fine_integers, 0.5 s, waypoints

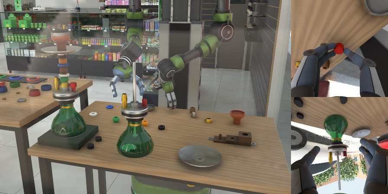R 505 -107 899, 59 43 -68, -59 81 0, 101, tips 0 -60 145, 12 58 146, -12 58 147. L 167 10 739, -10 20 -97, -87 -49 -1, 18, tips 0 18 145, 12 -17 146, -12 -16 147. Base. Camera 1652 321 1277, -91 -28 -31, -29 96 0
50508,-10689,89866,-7261,22198,3169,10104,0,-5976,14491,1151,5831,14613,-1151,5845,14677,16714,1010,73894,-25992,15134,2902,1779,0,1819,14456,1152,-1748,14648,-1151,-1593,14691,0,0,0

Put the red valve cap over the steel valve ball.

57225,-7273,83710,-5466,20041,3303,10065,0,-5949,14496,1152,5795,14618,-1152,5835,14644,26154,9056,76554,-19129,22062,1669,293,0,642,14006,1152,-788,14301,-1152,-542,14309,26,28,0
